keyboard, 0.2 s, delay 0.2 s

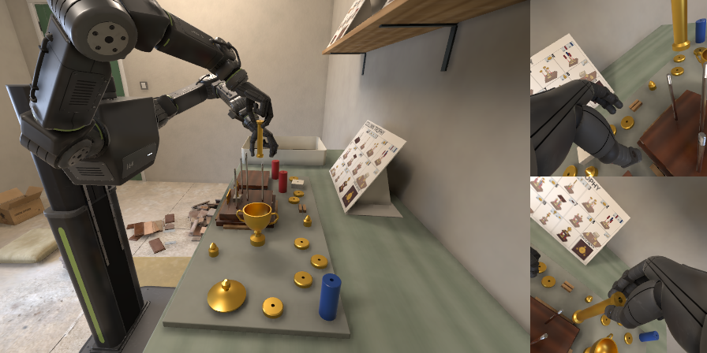R -15 119 695, 4 100 0, 100 -4 -7, 7, tips 13 28 104, 20 49 105, 6 48 105, -8 35 47, -18 35 43. L -11 249 834, -3 96 -29, -93 8 36, 59, tips 12 -4 104, 20 -75 106, 5 -75 105, -8 -34 56, -18 -33 50. Base. Camera 440, 0 37 93, 100 0 0

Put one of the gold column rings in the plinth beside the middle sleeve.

R> a5 f1 w5 x7 L> d25 f22 w31 k3 e4 j3 x1
